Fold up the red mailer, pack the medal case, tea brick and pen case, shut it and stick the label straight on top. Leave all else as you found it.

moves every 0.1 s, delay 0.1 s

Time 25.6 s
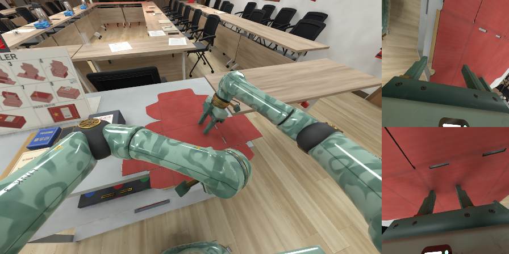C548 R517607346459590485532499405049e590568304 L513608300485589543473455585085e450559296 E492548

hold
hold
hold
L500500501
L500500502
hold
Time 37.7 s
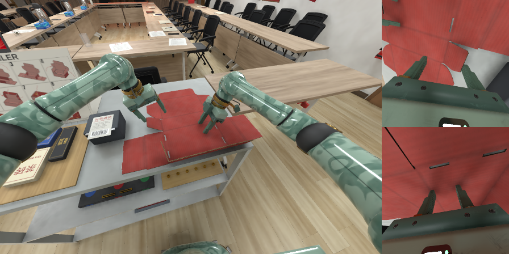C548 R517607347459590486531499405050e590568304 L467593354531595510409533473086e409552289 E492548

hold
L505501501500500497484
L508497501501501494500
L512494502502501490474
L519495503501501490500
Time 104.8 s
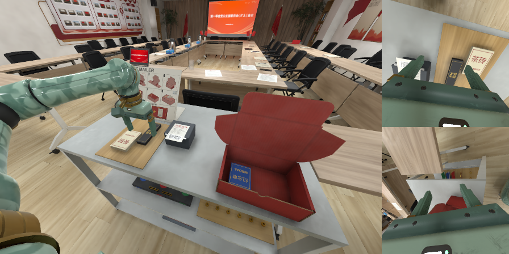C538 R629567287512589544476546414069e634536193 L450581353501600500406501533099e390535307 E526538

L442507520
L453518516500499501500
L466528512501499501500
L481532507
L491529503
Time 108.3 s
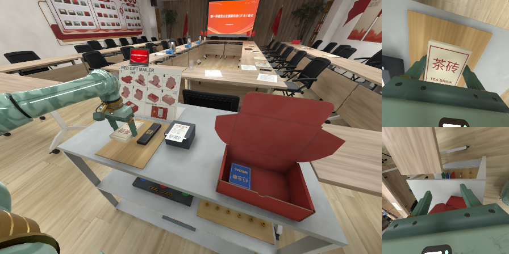C538 R629567287512589544476546414069e634536193 L436588358500600500405500531085e386539302 E526538

Re500497498 L558492474e520491521
L559495474500501500500
L559497474
L559497474500501499500
L560498474
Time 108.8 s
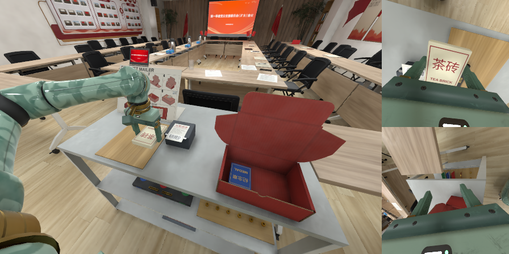C538 R629566286512589544476546414069e634535193 L466585345499600500405499532085e397534313 E526538

L559498474500501500500
L559498474500501500500
L559497475
L560497475500501499500
L560498475
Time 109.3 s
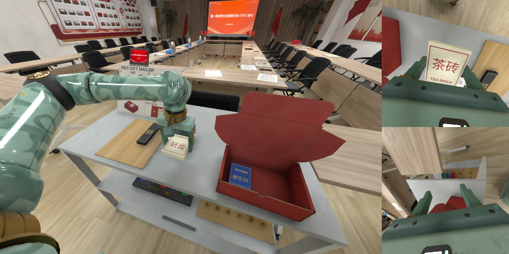C538 R629566286512589544476546414069e634535193 L499585331499600500406499534085e426528328 E526538

L560498476500501499500
L560498477
L561499478501501499500
L562499478
L562499478500501499500
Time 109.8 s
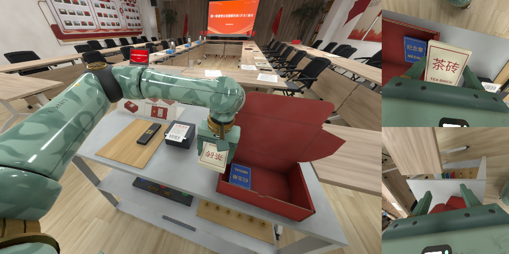C538 R629566286512589544476546414069e634535193 L531585319499600500406499535085e459525330 E526538

L561499479500501499500
L559499480
L556499481
L550499482
L544499484501501498500
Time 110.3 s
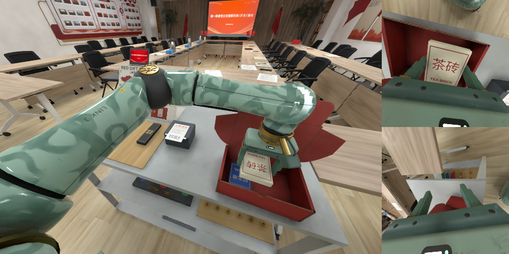C538 R629566286512589544476546414069e634535193 L557586310499600500407499536085e483525322 E526538

L536499488
L528499491
L516499494
hold
L501498500
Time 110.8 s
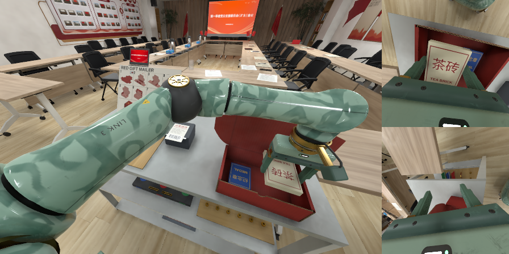C538 R629567286512589544476546414069e633535193 L571586304500600500407499537085e498527312 E526538

hold
hold
L501514501
L501528502
L501536502
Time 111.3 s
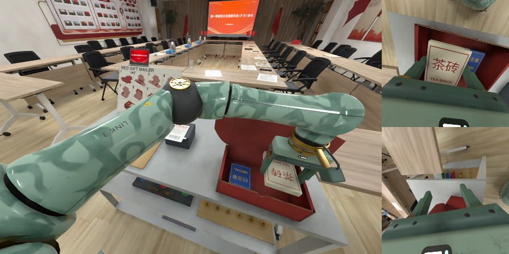C538 R629566286512589544476546414069e634535193 L572592305500600500407500537085e499531312 E526538

L500534501
L500531500
L499527500
L499521500
L500515500
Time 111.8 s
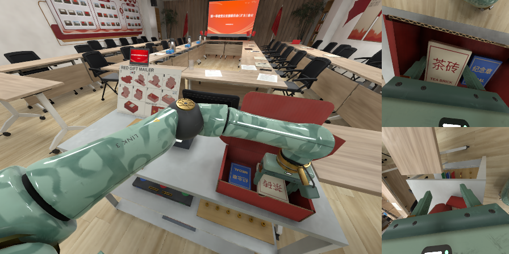C538 R629566286512589544476546414069e634535193 L572607305500600500407500537085e500541312 E526538

L500508500
hold
L499499499
hold
L499499499500500500510
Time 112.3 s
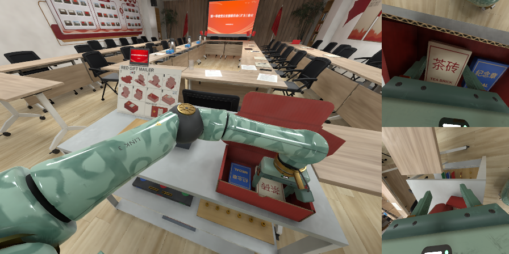C538 R629566286512589544476546414069e634535193 L572610305500600500407500537085e500542312 E526538

L500499500500500500507
hold
hold
L499496499
L499474499
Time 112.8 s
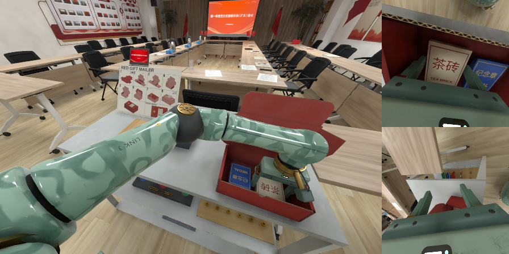C538 R629567286512589544476546414069e634535193 L572610305500600500407500537092e500542312 E526538

L498449500
L492438503
L482442508
L465459516
L451477523
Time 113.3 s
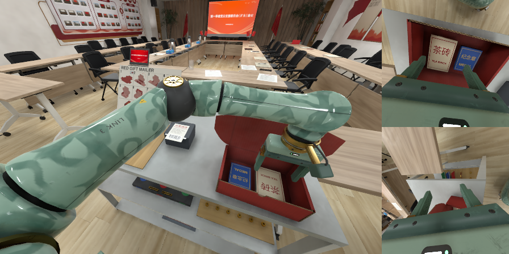C538 R629567287511589544476546414069e633535193 L565584309501600501407500537092e491526317 E526538

L442490526499499501500
L441496527499499501493
L441499527
L440499527500499501488e441505516
L440499528e441506511
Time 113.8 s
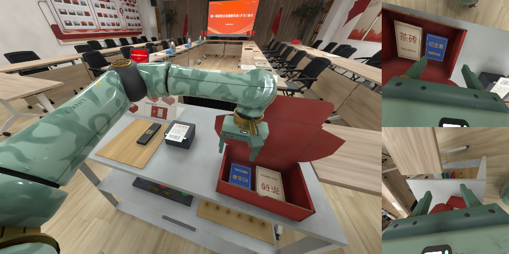C538 R629567287511589544476546414069e634535193 L535581323501600501407501536078e461524329 E526538

L441500528499499501493
L441500528
L441500529499499501493
L443499532500499501500
L444500534500499501500
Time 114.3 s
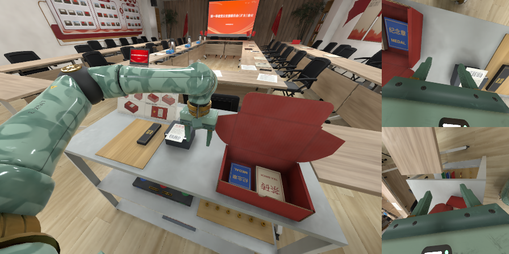C538 R629567287512589544476546414069e634535193 L506581339501600500406501534064e432527329 E526538

L446500536500499501500
L446501537
L446500538
L447500538500499500500
L447500538
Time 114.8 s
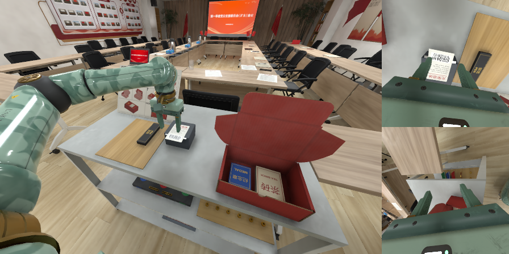C538 R629567287512589544476546414069e634535193 L481581357500600500406500533064e416530325 E526538

L447501538501499501500
L449504536501499501500
L452508534
L461518528501499500500
L472528520
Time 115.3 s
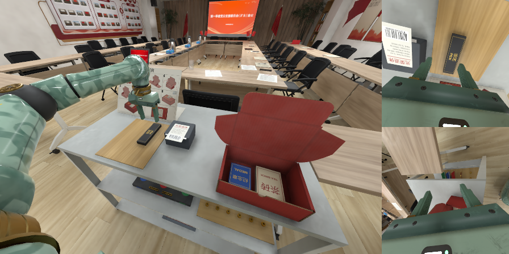C538 R629567287512589544476546414069e634535193 L454585376500600499405501532064e407535320 E526538

L484532511
L493529505
L498518501
hold
hold
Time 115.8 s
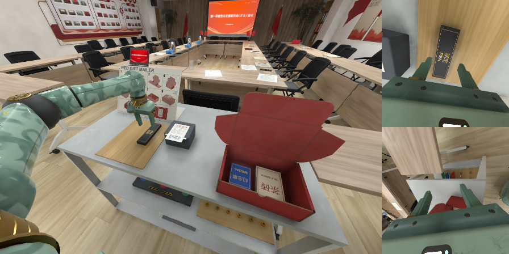C538 R629567287512589544476546414069e634535193 L450597379500600500405500531064e406540320 E526538

hold
L504511499
L508521498
L507525498500501500500
L503521499
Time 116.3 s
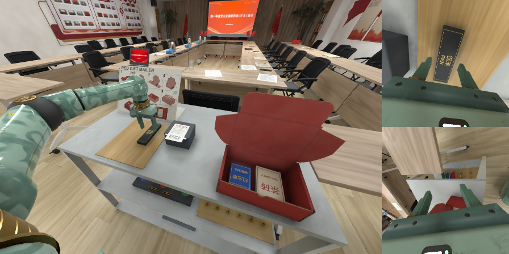C538 R629567287512589544476546414069e634535193 L452603379500600500405500532064e407543321 E526538

L500517499
L499514499
hold
L500502500
L500499500
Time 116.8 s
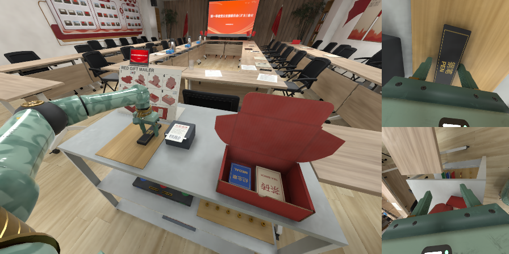C538 R629567287512589544476546414069e634535193 L452610379500600500405500532064e408545321 E526538

hold
L499500499500500500477
hold
L499499500
hold
hold
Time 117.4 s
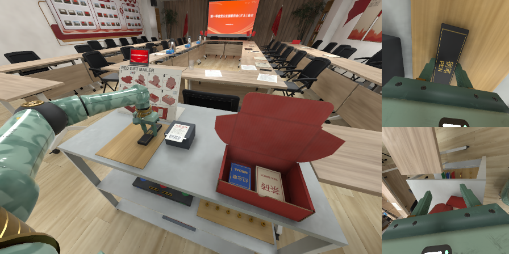C538 R629567287512589544476546414069e634535193 L452610379500600500405500532047e408545321 E526538

hold
L503473496
L507449491500501500500
L517443481500509500500
L528454470500518500500
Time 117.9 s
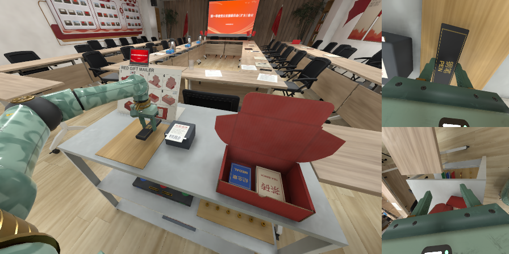C538 R629567287512589544476546414069e634535193 L455594375500600500407500536047e406540320 E526538

L537470461500523501500
L543484454499524501500
L545494451499525500500
L546497451499525500500
L546499451499525500500
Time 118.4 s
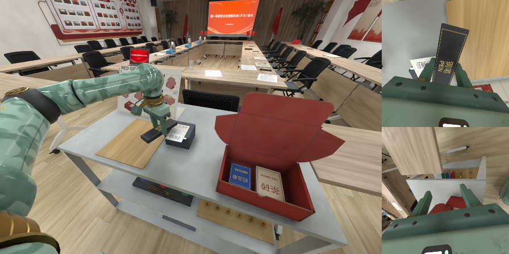C538 R629567287512589544476546414069e634535193 L476586353500600501430499572047e410536322 E526538

L546499451499525500500
L546499452500525500500
L547498453500525500500
L549498455499525500500
L551499458499525499500
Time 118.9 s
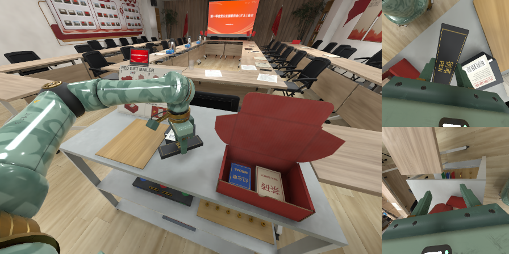C538 R629567287512589544476546414069e634535193 L498585331499600501464499593047e423535328 E526538

L555499464500525499500
L559500471500525499500
L563500479500525499500
L564500485500525499500
L563500489500524499500
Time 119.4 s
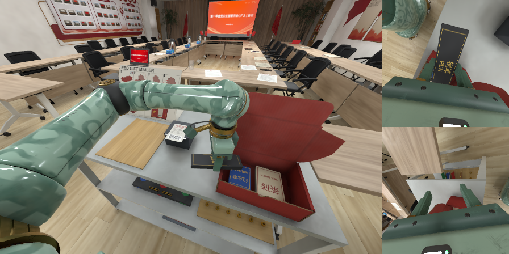C538 R629567287512589544476546414069e634535193 L528586316500600500508500600047e453535332 E526538

L561500491501522499500
L555500492501516499500
L548500494501509498500
L539500495500504498500
L530500496
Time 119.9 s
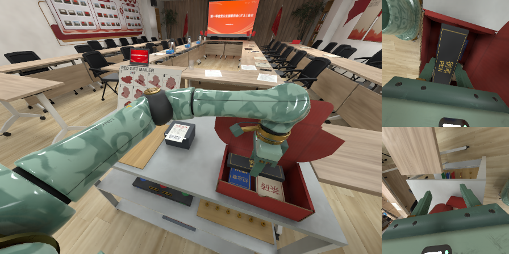C538 R629567287512589544476546414069e634535193 L558586311500600500536500593047e486538322 E526538

L517499498
L506499499
hold
hold
L500516500
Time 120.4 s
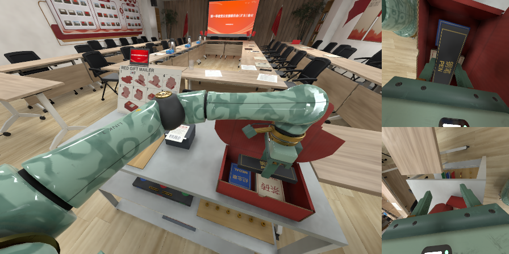C538 R629567287512589544476546414069e634535193 L562586311501600500536500593047e490538320 E526538

L500532499
L500538499e501529499
L500533499501500500500
L499527499
L499519499
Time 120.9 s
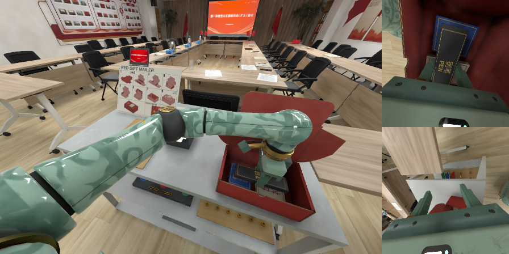C538 R629567286512589544476546414069e634535193 L562602310500600500536500593047e489550319 E526538

L499510500
hold
hold
L500500500500500500510
L500500500500500500508
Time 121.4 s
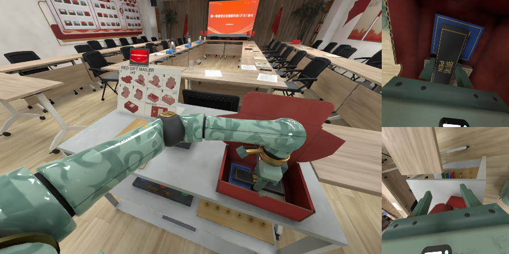C538 R629567287512589544476546414069e634535193 L562605310500600500536500593047e489552319 E526538

hold
hold
L499495499
L499474499
L498452500
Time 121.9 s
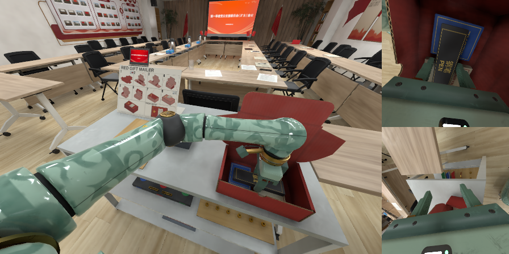C538 R629567286512589544476546414069e634535193 L562602310500600500536500593055e489549319 E526538

L491441503502501499500
L482443507505502498507
L470450513508504497500
L460457516509504497513
L454463519509504497500e453479516
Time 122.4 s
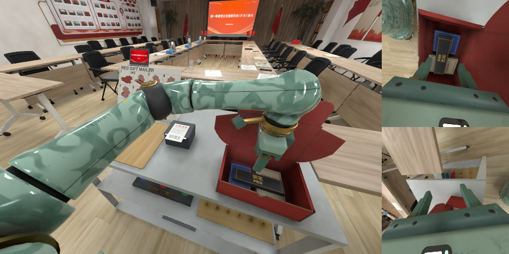C538 R629567287511589544476546414069e634535193 L553577315505599509539490591070e482534324 E526538

L455468518509504497500
L470480512506503498500
hold
L498499500
hold
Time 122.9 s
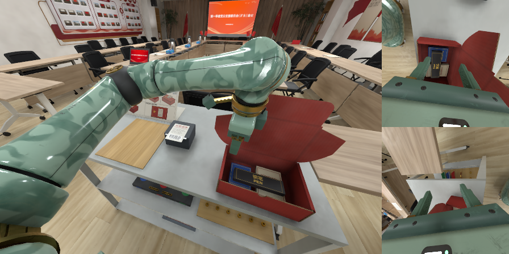C538 R629567287512589544476546414069e634535193 L539566321510598519543479588070e464526329 E526538

hold
B497496503
B492489507
B487481513
B482474518
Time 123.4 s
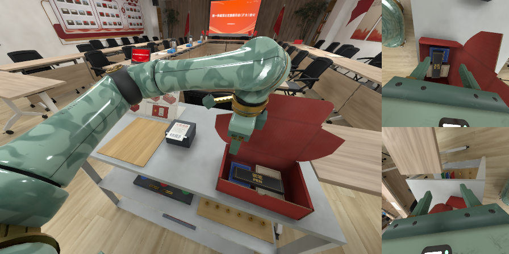C538 R629567286512589544476546414069e634535193 L539566321509598519543479588070e464526329 E526538

B478468522
B475464525
B472460527
R500500499 B471458528
B471458528
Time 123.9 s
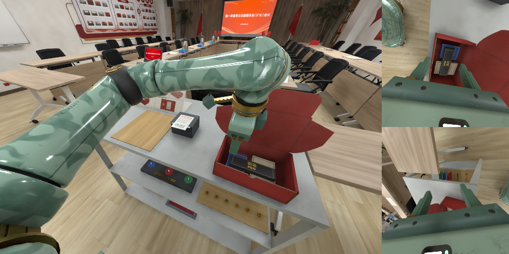C538 R629567287512589544476546414069e632535194 L539566321509598519543479588070e464526331 E526538

B473460527
B475464525
B479469521
B483475517
B488483512
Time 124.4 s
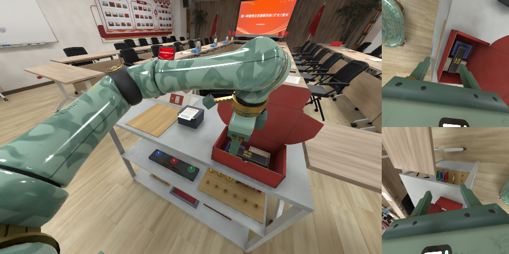C538 R629567287512589544476546414069e634535193 L539566321509598519543479588070e464526329 E526538

B493491506
L499500501
hold
hold
hold
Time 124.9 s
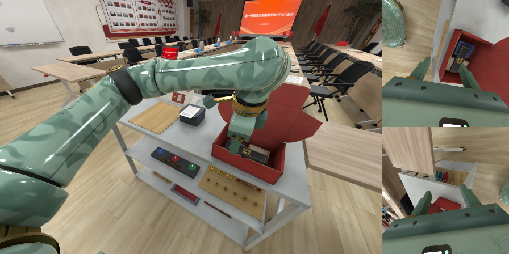C538 R629567286512589544476546414069e634535193 L539566321509598519543479588070e464526329 E526538

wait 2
E497499
E479493
E452484
E426476
E418473
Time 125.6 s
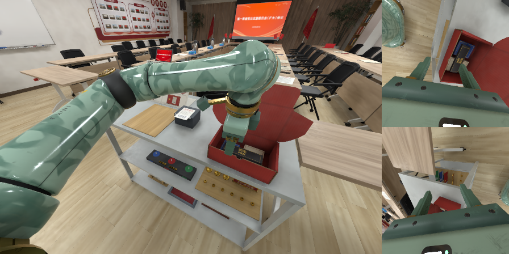C536 R622567299507589545485546412069e637536206 L529567324507598519533479592070e454527324 E520536

E433478
hold
hold
hold
hold
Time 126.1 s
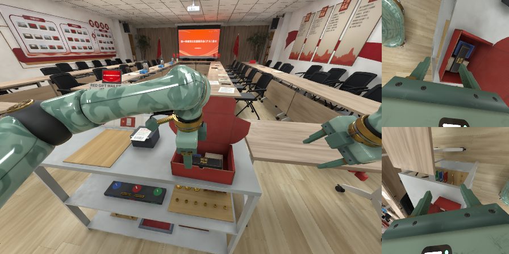C531 R599569328494589545509546412069e639538242 L503569326501598521507479598070e431529306 E505531

hold
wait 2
R477492511506503500500 L487495522504506498503
R453484523513505500503 L475491544508512497507
R439480529516506499500 L466490556510514496500
R440480529517506499500 L468489556511514496503
